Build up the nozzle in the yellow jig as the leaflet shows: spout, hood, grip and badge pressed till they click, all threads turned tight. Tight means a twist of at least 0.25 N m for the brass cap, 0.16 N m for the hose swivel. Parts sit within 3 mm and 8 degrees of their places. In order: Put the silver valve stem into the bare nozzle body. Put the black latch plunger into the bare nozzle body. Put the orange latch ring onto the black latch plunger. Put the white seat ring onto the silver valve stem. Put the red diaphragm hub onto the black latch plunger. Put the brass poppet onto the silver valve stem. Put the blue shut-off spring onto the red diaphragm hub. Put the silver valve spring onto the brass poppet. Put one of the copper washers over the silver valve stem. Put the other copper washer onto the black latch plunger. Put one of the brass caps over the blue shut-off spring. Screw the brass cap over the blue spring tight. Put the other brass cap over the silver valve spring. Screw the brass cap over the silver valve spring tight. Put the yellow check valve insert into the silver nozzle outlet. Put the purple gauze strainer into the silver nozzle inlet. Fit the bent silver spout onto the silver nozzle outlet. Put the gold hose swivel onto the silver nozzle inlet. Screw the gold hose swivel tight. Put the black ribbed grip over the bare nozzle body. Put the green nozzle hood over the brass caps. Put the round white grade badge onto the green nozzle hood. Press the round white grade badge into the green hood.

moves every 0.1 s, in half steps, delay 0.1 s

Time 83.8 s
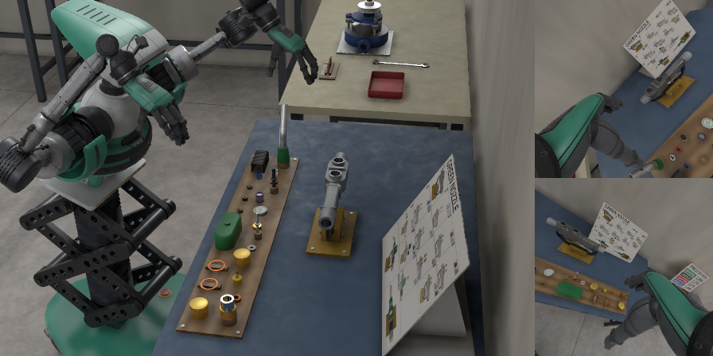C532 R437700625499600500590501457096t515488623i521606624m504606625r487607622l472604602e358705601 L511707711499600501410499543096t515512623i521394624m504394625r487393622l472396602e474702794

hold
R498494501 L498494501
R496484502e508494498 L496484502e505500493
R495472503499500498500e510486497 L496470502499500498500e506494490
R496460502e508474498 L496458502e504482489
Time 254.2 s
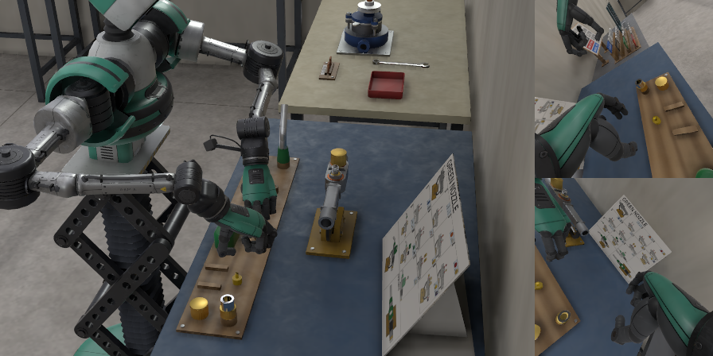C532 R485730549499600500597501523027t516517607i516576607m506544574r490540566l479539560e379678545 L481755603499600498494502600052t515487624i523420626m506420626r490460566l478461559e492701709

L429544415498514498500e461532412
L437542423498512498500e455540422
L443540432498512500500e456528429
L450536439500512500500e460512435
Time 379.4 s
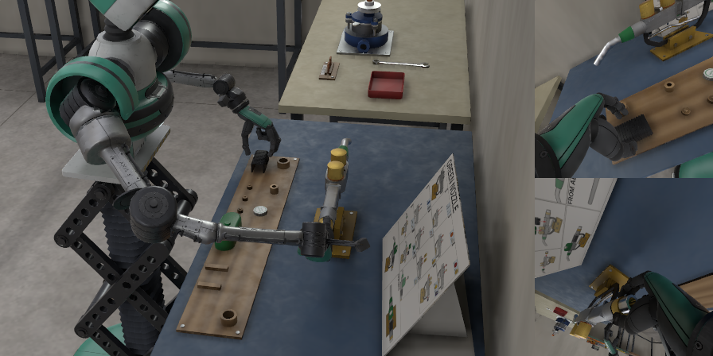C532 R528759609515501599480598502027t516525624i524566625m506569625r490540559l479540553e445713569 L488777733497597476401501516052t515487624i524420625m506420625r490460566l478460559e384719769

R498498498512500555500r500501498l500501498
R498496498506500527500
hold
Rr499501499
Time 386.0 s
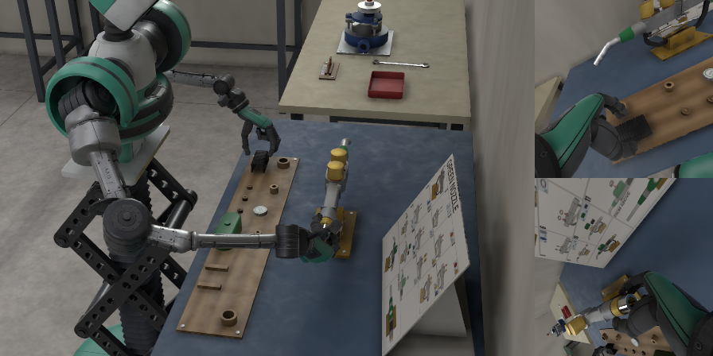C532 R528758610517505599553584487043t514518624i524575626m506576625r490540561l479540556e423719559 L488777733497597476401501516052t515487624i524420625m506420625r490460566l478460559e384719769

R498500502482500395500r500500502l500500503
R500502500482502395500r500500502e467614624
R499504496480504394500r500500502e495612660
R495510497480504396500r500500502
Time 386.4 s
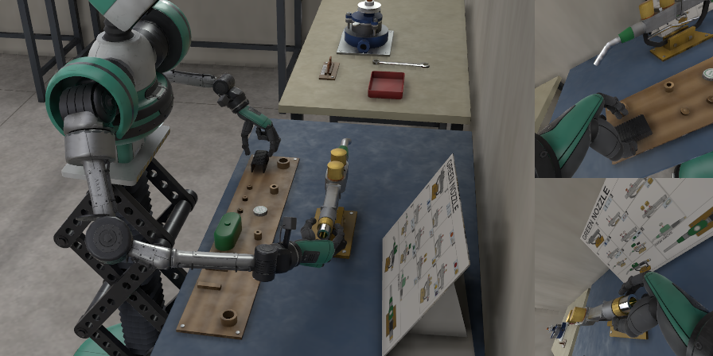C532 R528757610519505598595523480042t514518624i524575626m506576625r490540564l478539559e412736572 L487776733497597476401501516052t515487624i524420625m506420625r490460566l478460559e384719769

R494508501483502401500
R496504503490502435500r500501501
R500502502496502472500
hold
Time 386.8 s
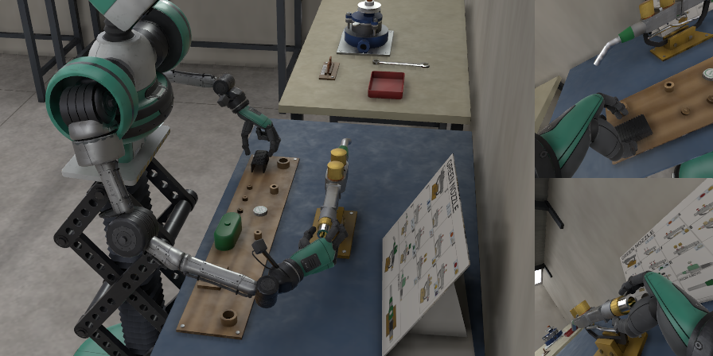C532 R527758610524504597588458479042t514518624i524575626m506576625r490540566l479539559e421745593 L488777733497597476401501516052t515487624i524420625m506420625r490460566l478460559e384719769

hold
hold
hold
R500500500500500502500t501505500i500494500m500495500
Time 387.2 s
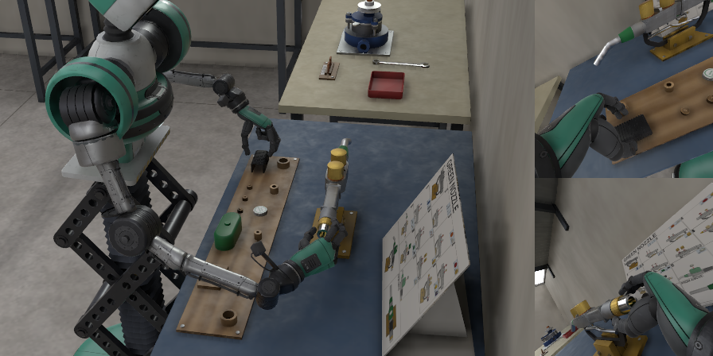C532 R527758610524504597588457479042t514518624i524575626m506576625r490540566l479539559e421745594 L487777733497597476401501516052t515487624i524420625m506420625r490460566l478460559e384719769

R500500498501500504500
R500500498501500506500i500494500
R500500500503500516500t500504500i500494500m500495500
R500500500510498547500i500499499
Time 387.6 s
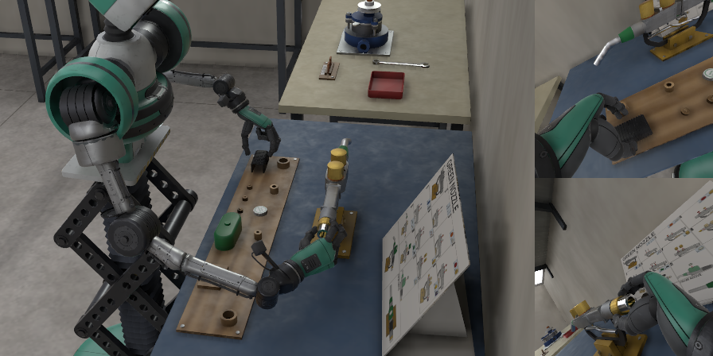C532 R527758609524504597589460479033t515523624i524570626m506571625r490540566l479539559e420745593 L488777733497597476401501516052t515487624i524420625m506420625r490460566l478460559e384719769

R500498498517498580500t500504500m500498500
R500496500519500598500t501507499i499494499m500497499r500500499e451460396
R500494502519500600500t502516496i498488498m500493497r500500497l500500498e479422363
R502496500519500600500t504525492i498484496m499488495l501500497
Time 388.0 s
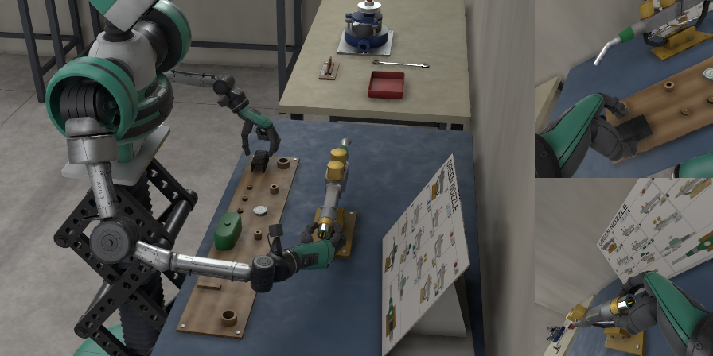C532 R527758610521505598596516479030t514524624i524569626m506570625r490540566l479539559e412742581 L488777733497597476401501516052t515487624i524420625m506420625r490460566l478460559e384719769

R502498500521500602500r500500497
R502498498520502606500t505524492i497484495m499486495r500500497l501501498
R502498498522500612500m500487496l501501498e575434468
R504498497522500614500r500500497l500500498
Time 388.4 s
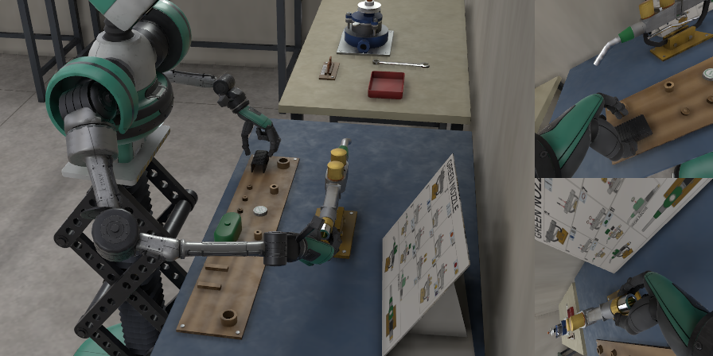C532 R528758610517504598551585488028t515526624i524568626m506569625r490540561l479540556e422722560 L488777733497597476401501516052t515487624i524420625m506420625r490460566l478460559e384719769

R504498497522500614500l500500498
R504498499521500608500t504525492r500501497l500500498
R504498499519500590500
R504498499516500574500r500501498l500501498
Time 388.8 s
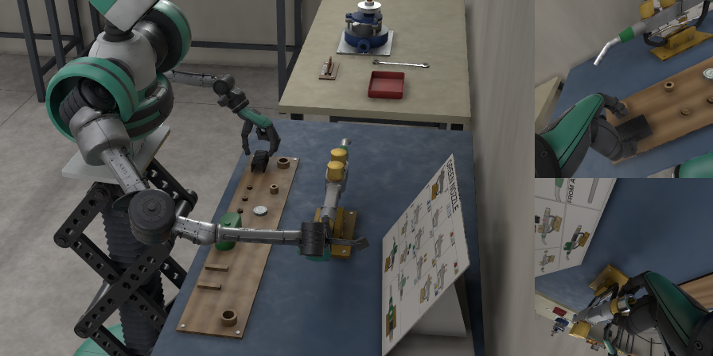C532 R528759610515502599486599500028t514525624i524568625m506569625r490541559l479540553e437716565 L488777733497597476401501516052t515487624i524420625m506420625r490460566l478460559e384719769

R504500499514500565500
R502498500509500543500i498484496r500501498
R502498500506500517500
hold
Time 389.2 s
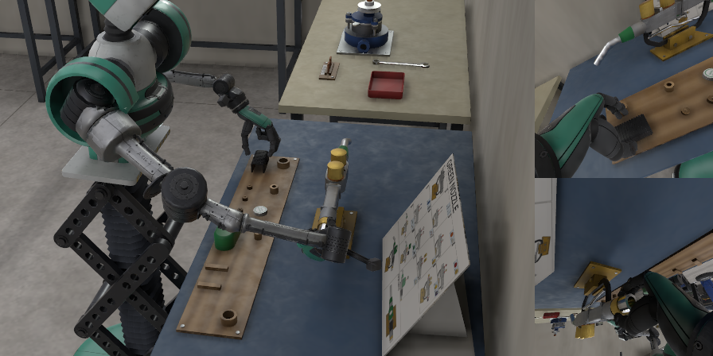C532 R528759609515501599450586507028t514526624i524568626m506569625r490542557l478541552e453711576 L488777733497597476401501516052t515487624i524420625m506420625r490460566l478460559e384719769

Rr499501499l500501499
R500500498500500500500
hold
hold
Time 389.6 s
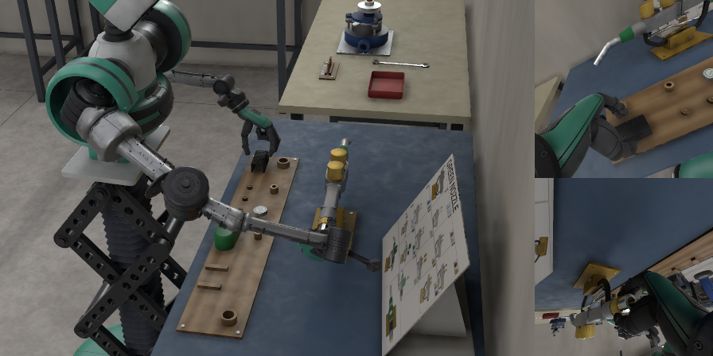C532 R528759609515501599449586506028t515525624i524568626m506569625r490543556l478542551e454711577 L488777733497597476401501516052t515487624i524420625m506420625r490460566l478460559e384719769

hold
R502498500503500495500t504523493i498486496m499489496
R502496500502500489500t502510498i499494499m500495499
R502496500496500464500t500499500i499500500m501500500
R502496500492502440500i500501500m501501500
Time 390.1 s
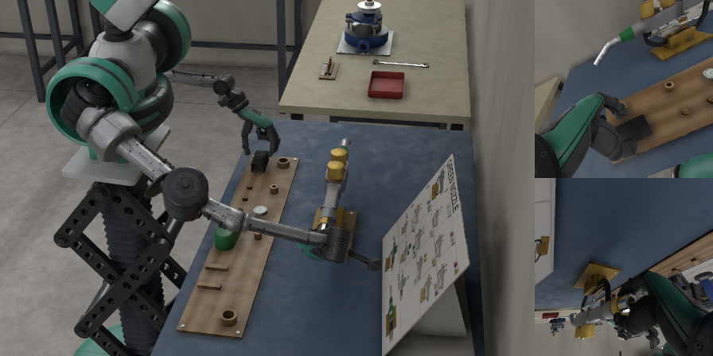C532 R528759609514501599453588506029t515525624i524569626m506569626r490543556l478542551e450713574 L488777733497597476401501516052t515487624i524420625m506420625r490460566l478460559e384719769

R500494500488502425500t499498500i500501500m500501500
R498494500482500408500t500498500i500501500m500502500
R498496500479500392500t500496500i500503500m500503500
R496496501478500386500t500495500i500507499m500506499r500500503l500498504e394530465
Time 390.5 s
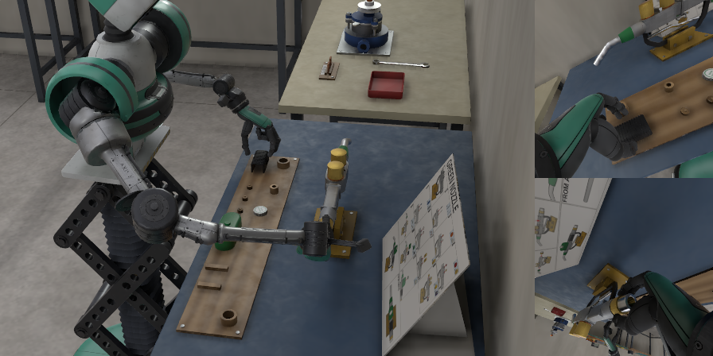C532 R528758609515503599499600497033t515523624i524571627m506572626r490543556l478542551e436717564 L488776733497597476401501516052t515487624i524420625m506420625r490460566l478460559e384719769

R496498501478500384500i500506499r500499504l500499503
R496498503480500386500i500503499m500502499r500498507l501498506
R496500503480500388500i499499500m500499500r500499504l501500503e430590566
R498504500481502392500r500501504l500500503e450610613
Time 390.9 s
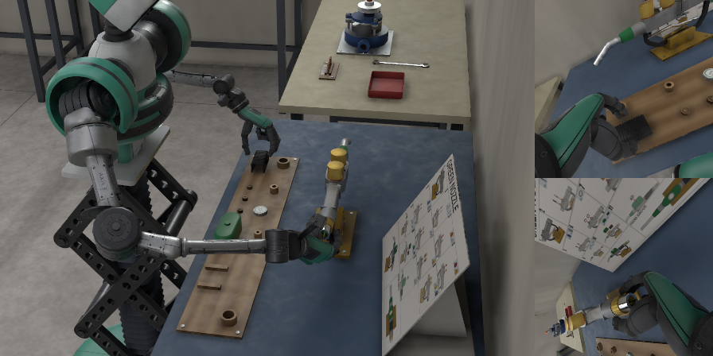C532 R527757610517505598572568484044t514519624i524577626m506577625r490541560l478540554e417725562 L487777733497597476401501516052t515487624i524420625m506420625r490460566l478460559e384719769

R497510496483504399500r500500502l500500502
R497510496483504401500r500500502
R498506498480504398500
R498506502484502407500r500500502l501500501
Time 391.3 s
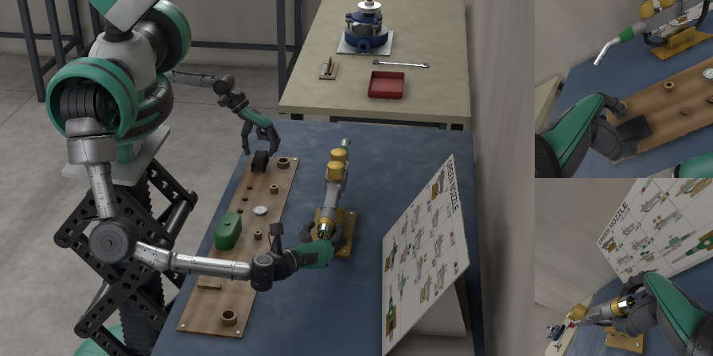C532 R527758609522505597597491479042t515518624i523575626m506576625r490541564l478540558e415745589 L488777733497597476401501516052t515487624i524420625m506420625r490460566l478460559e384719769

R501502504490502445500
R500500502498502480500r500499501
R498500500499500496500r500499501l500499501
hold
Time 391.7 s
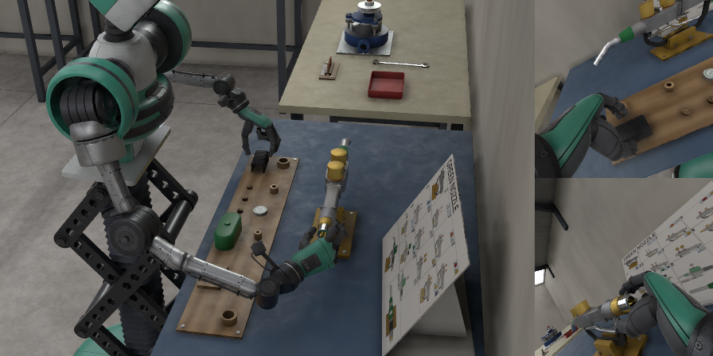C532 R527758610524503597588458479042t515518624i523575626m506576625r490541566l479540559e420745594 L488777733497597476401501516052t515487624i524420625m506420625r490460566l478460559e384719769

hold
hold
R502500498500500502500t500501500i500498500m500499500
R500500498501500504500t500505500i500494500m500495500
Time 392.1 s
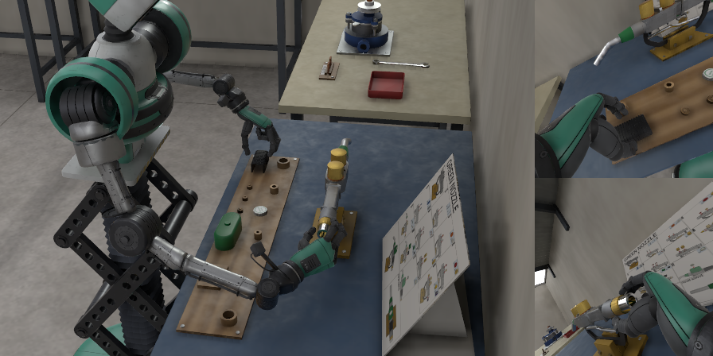C532 R527759610524503597588457480042t515518624i523575626m506575625r490540566l478539560e421745594 L488777733497597476401501516052t515487624i524420625m506420625r490460566l478460559e384719769

R500500500501500506500
R500500500503500516500i500494499m500495500
R500498500508500549500t500504500i500499499m499500500
R498498498515500583500t500504500m500501500e442484428
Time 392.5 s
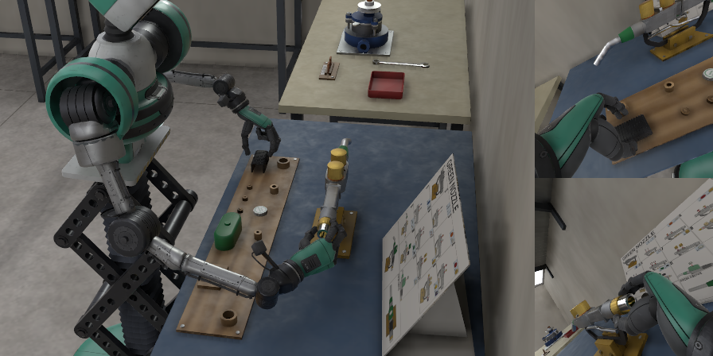C532 R527758610524503597592466479033t515523624i524570626m506571625r490540566l478539560e417746591 L488777733497597476401501516052t515487624i524420625m506420625r490460566l478460559e384719769

R498496498519500598500e453458391
R502494500521500598500t501501500m500499500e484424364
R502496502521500600500t501510497i499494499m500493498r500500498l501500498
R502498498520500602500t502519494i499489498m500488496r500500497
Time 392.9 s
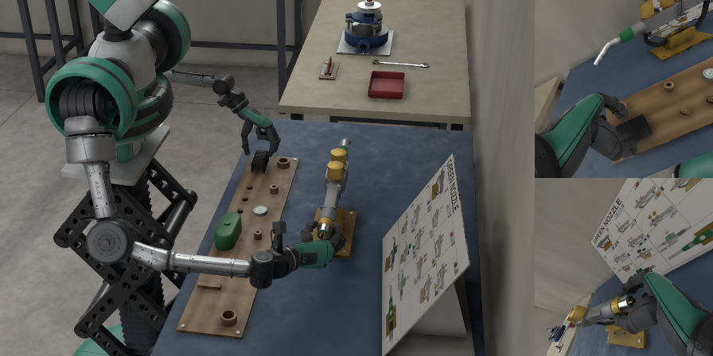C532 R527758610520505598592533480032t515525624i524572625m506573626r490540566l478539560e413733568 L487777733497597476401501516052t515487624i524420625m506420625r490460566l478460559e384719769

R504498497520500606500t503524492i499487497m500486495l501501497
R503500495521500610500t502522493r500500497
R503500495522500614500t502523493i498488497r500500497l501500497
R504500497522500616500m499487496l500500498e603456521
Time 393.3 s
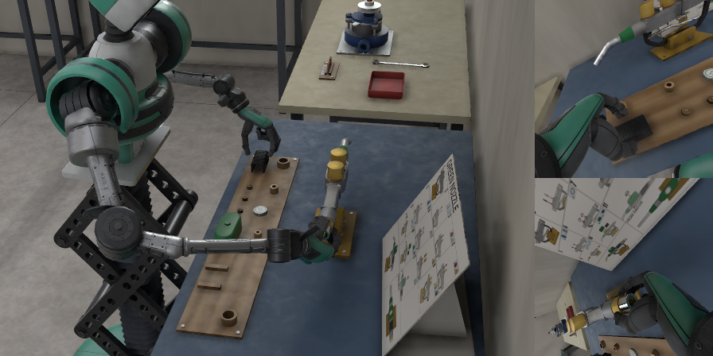C532 R528758610517503599552585488028t515527624i524570625m507571625r490540563l479540557e422722561 L488777733497597476401501516052t515487624i524420625m506420625r490460566l478460559e384719769

R504500497521500608500r500500497l500500498
R502500498517498592500l500500498
R502500498516498576500
R500500498514498567500r500501497l500501498
